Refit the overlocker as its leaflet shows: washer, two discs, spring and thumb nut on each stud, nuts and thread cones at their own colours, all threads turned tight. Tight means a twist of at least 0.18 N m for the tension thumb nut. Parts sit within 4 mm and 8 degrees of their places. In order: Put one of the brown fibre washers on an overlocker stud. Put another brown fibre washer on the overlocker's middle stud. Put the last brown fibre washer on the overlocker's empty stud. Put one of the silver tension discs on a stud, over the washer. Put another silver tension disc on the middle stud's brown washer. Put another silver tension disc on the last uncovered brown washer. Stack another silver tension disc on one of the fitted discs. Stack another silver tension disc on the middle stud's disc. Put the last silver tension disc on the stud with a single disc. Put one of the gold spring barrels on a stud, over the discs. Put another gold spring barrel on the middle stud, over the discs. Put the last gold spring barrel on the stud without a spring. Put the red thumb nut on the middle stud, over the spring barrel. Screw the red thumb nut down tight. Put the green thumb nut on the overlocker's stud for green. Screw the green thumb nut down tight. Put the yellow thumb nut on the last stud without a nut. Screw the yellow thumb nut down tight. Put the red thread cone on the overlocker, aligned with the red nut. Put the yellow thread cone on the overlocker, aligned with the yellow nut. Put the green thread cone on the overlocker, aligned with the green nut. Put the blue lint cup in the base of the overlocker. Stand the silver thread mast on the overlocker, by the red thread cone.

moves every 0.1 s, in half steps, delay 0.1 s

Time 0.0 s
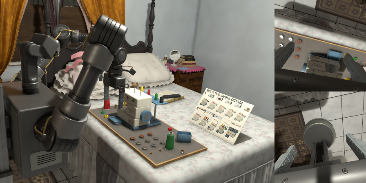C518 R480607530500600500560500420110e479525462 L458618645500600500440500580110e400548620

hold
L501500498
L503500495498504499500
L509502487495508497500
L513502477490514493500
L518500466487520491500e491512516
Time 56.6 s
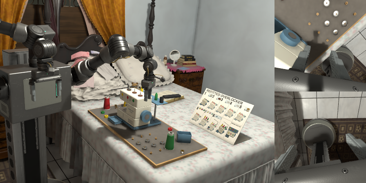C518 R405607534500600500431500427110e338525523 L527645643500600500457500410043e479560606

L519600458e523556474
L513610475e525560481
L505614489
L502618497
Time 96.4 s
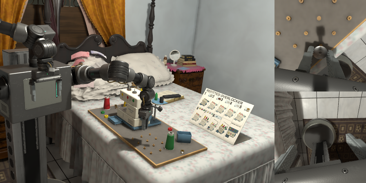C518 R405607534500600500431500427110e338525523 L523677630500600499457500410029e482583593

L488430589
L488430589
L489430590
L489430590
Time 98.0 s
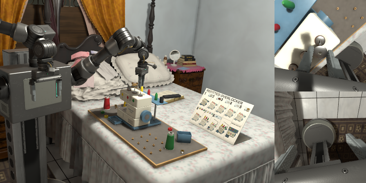C518 R405607534500600500431500427110e338525522 L515632690500600500457500410029e483549637

hold
hold
hold
L501530498
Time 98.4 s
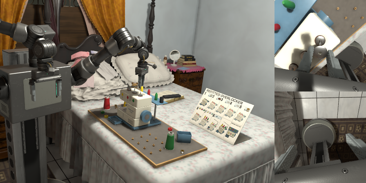C518 R405607534500600500431500427110e338525522 L515631690500600500457500410029e483549637

L501554498
L500564500
L502558501
L500550500
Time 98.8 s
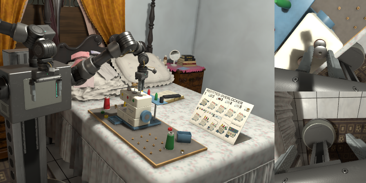C518 R405607534500600500431500427110e338525523 L515641690500600500457500410029e487553636

L497542501
L498526499
hold
hold
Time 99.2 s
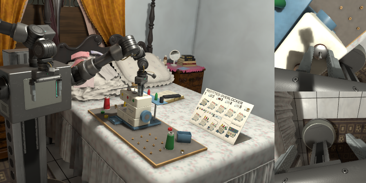C518 R405607534500600500431500427110e338525523 L515648690500600500457500410028e491558636

hold
hold
L500502500500500500515
hold
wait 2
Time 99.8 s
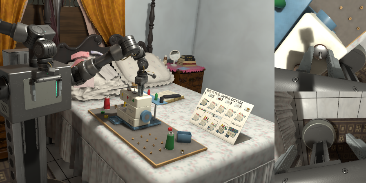C518 R405607534500600500431500427110e338525522 L515648690500600500457500410035e491558636

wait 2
L499498502
L499480502
L498456503500498500490
L491430513500486500500
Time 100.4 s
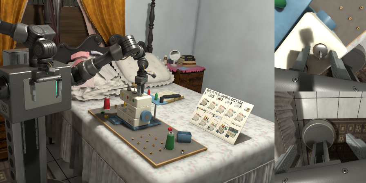C518 R405607534500600500431500427110e338525522 L515646690500600500457500410043e490558636

L480420532500474500500
L464446563500466500500
L451480590500466500500
L444506602500468500500e495488579
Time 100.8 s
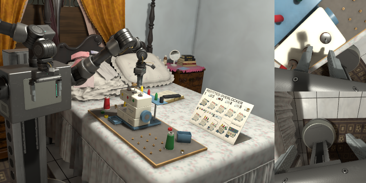C518 R405607533500600500431500427110e338525522 L511632696500600500471500404033e484549641

L444514607500470500500e494492586
L442512606500470500500
L442510603502470501500
L442512603502470501500
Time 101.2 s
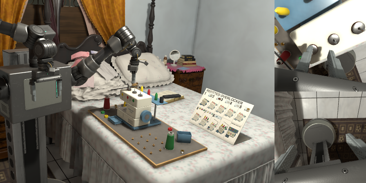C518 R405607534500600500431500427110e338525523 L498634720500600499495499400033e483548662

L442512603502470501500
L443512604500470500500
L443512604500470500500
L442516603500470500500
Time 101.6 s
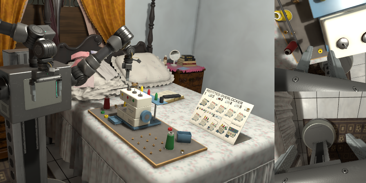C518 R405607534500600500431500427110e338525523 L487636741500600499516499401033e479549682

L443520601503470499500e476526592
L446536596503466499500e490550593
L451554590502464501500e497568590
L461578575500462500500e496572580
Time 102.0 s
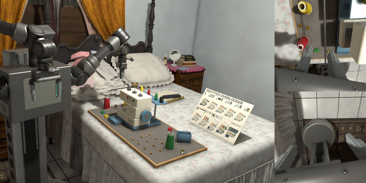C518 R405607534500600500431500427110e338525522 L476639759501600500535500406033e475555697

L469594559500462500500e504576566
L480606537502464501500e518584548
L489614519502466501500e526588533
L495618507503468499500e529590522
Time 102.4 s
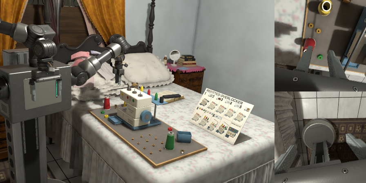C518 R405607534500600500431500427110e338525522 L470657771500600499558499419033e476571711

L499620502501468498500e525588517
L498620499501470498500e518582517
L498618499500472500500e511576515
L500598500502478501500e505560513
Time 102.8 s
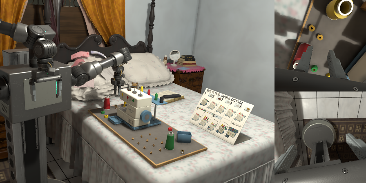C518 R405607534500600500431500427110e338525523 L469681772500600500575500433033e481589716

L500572500502486501500e497534512
L500538500e495512507
Le499504502
L500500500501500498500
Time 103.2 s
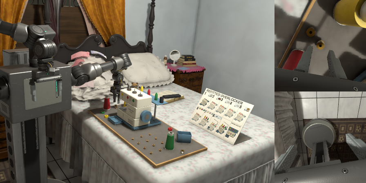C518 R405607534500600500431500427110e338525523 L469696772500600500581500442033e481598719

hold
hold
L501528498
L499552497
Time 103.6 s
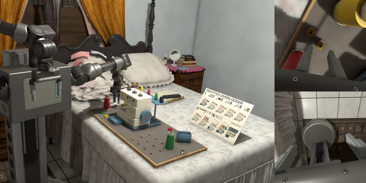C518 R405607534500600500431500427110e338525523 L469696772500600500582500442033e481599719

L499562497
L501552498
L500530500
L500510500
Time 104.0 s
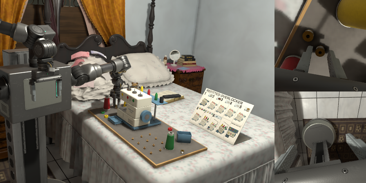C518 R405607534500600500431500427110e338525523 L469706772500600500581500442033e480604721

hold
L500502500500500500466
hold
hold
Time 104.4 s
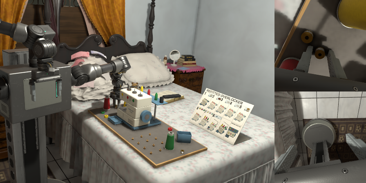C518 R405607534500600500431500427110e338525523 L469707772500600500581500442033e479604721

hold
hold
hold
L500500500
L500494500
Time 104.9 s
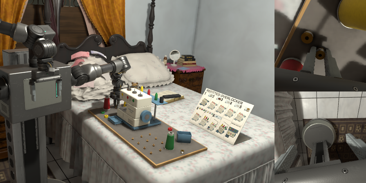C518 R405607534500600500431500427110e338525523 L469707772500600500581500442019e479604721

L500482500
L500454500
L500426500
L498402499
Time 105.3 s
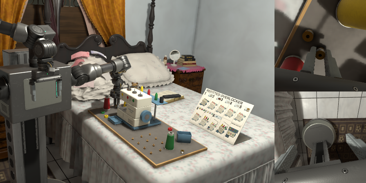C518 R405607534500600500431500427110e338525523 L469703772500600500581500442019e480602720

L499392497
L501388496
L504388491e503436475
L511388481e497416469
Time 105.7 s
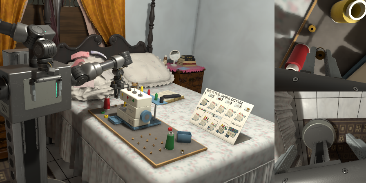C518 R405607534500600500431500427110e338525523 L469679771500600501582500442019e483589714

L515390471e497406459
L519396455e497402444
L525406442e502410433
L533416431e508422421
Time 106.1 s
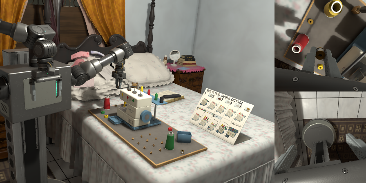C518 R405607534500600500431500427110e338525523 L473657764501600501582500442019e483571703

L539426422e507424412
L543440413e507432405
L546448405
L545454402
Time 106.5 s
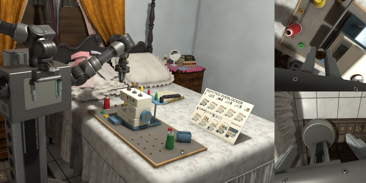C518 R405607534500600500431500427110e338525523 L479644751500600501582500442019e484560690

L546458401e500456401
L547460404e486450403
L544462407e483456408
L534480426
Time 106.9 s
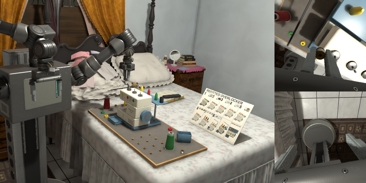C518 R405607534500600500431500427110e338525523 L490634729500600501582500442019e485550665

L523500448
L514510476
hold
hold
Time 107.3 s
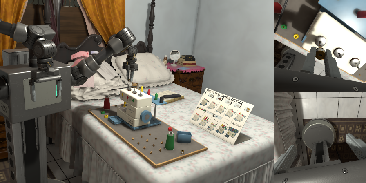C518 R405607533500600500431500427110e338525523 L494632720500600500582500442019e485549658

L497502501
hold
L500506500
L499516502
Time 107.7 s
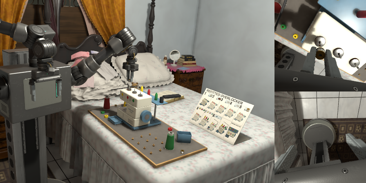C518 R405607533500600500431500427110e338525522 L494633720500600500582500442019e485549658

L498528503
L499538502
L500542500
L498540499
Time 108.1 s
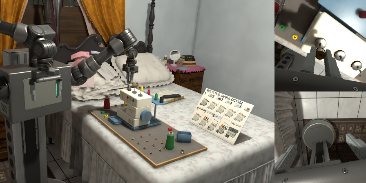C518 R405607534500600500431500427110e338525522 L494638720500600500582500442019e488553659

L500538500
L499534502
L498526499
hold
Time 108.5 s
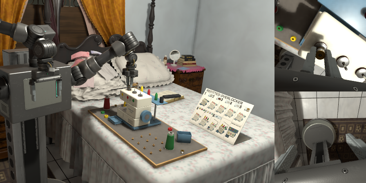C518 R405607534500600500431500427110e338525522 L494645720500600500582500442019e491556660

hold
hold
L500502500500500500513
hold
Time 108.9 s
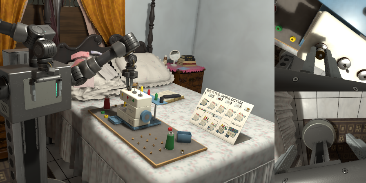C518 R405607534500600500431500427110e338525522 L494646720500600500582500442019e491557660

hold
hold
L500498500
L500486500
L500472500
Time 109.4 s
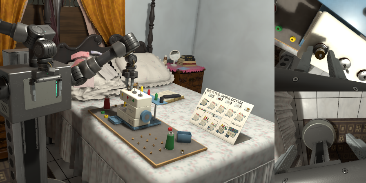C518 R405607534500600500431500427110e338525522 L494646720500600500582500442032e491557660

L498478499
L498490499
hold
hold
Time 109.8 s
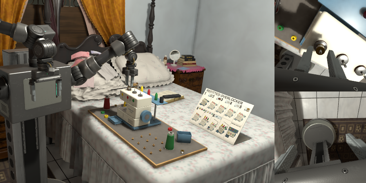C518 R405607534500600500431500427110e338525522 L494642720500600500582500442032e489555660

hold
R498498499 L500498500
R498488499e498484503 L500488500e496482499
R500472500e499468502 L500472500e498464499
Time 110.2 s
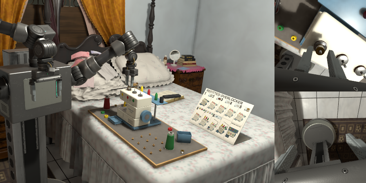C518 R405607534500600500431500427110e338525523 L494642720500600500582500442032e489555660

R500456500e498454503 L500456500e497452498
R500446500e495450507 L498446499e494446498
R500448500e495450507 L498448499e494446498
R500452500e497452505 L497452501e496448499
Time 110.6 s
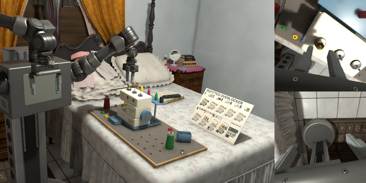C518 R405597534500600500431500427110e338515523 L494632720500600500582500442032e489544659

R500460500e499454502 L500460500e497454501
R500460500e499456502 L500460500e498454499
R500460500e499454502 L500458500e498454499
R500458500e498454503 L500458500e498452499
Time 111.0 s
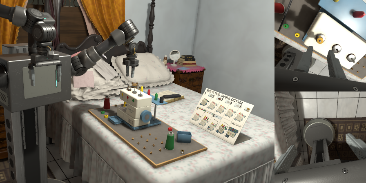C518 R405587534500600500431500427110e338506523 L494623720500600500582500442032e489535659

R497462501e500454500 L500462500e500454500
R497476501e502462497 L500476500e503466502
R500492500 Le502482501
hold
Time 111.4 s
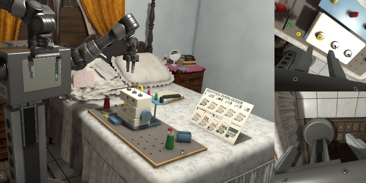C518 R405581534500600500431500427110e338499522 L494616720500600500582500442032e489528660

hold
hold
hold
L488520521
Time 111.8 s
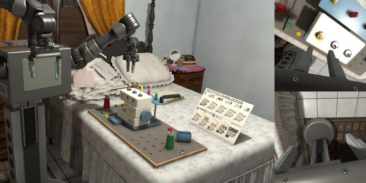C518 R405581534500600500431500427110e338499523 L494616720500600500582500442032e489529660

L478542546
L470562572
L467570584
L461576589
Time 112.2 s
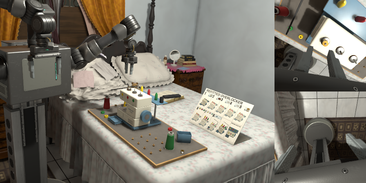C518 R405581533500600500431500427110e338499523 L490624730500600500582500442032e491535674

L459576588
L460574587
L462574588
L462576588
